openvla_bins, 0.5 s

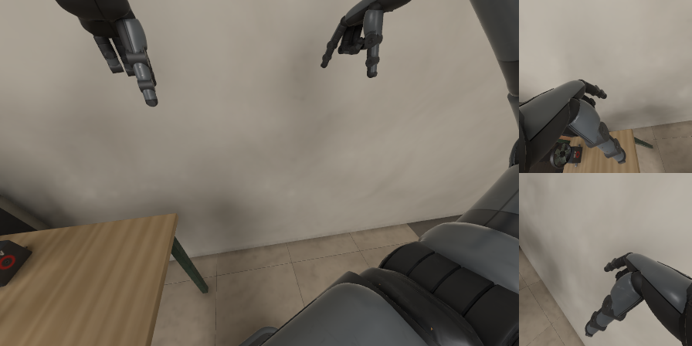R 200 -243 391, 0 74 67, -51 -58 64, 71, tips 17 -13 122, 29 105 124, 6 44 75, -13 40 66. L -198 -150 304, 0 74 67, 51 58 -64, 71, tips 17 13 122, 29 -105 124, 6 -44 75, -13 -40 67. Base. Head -30 42. Camera 569, 0 -74 -67

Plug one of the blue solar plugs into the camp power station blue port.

128 128 128 128 128 128 187 128 128 128 128 128 128 128 128 128 128 128 128 128 128 128 128 128 128 187 128 128 128 128 128 128 128 128 128 128 128 128 128 128 182 128 128
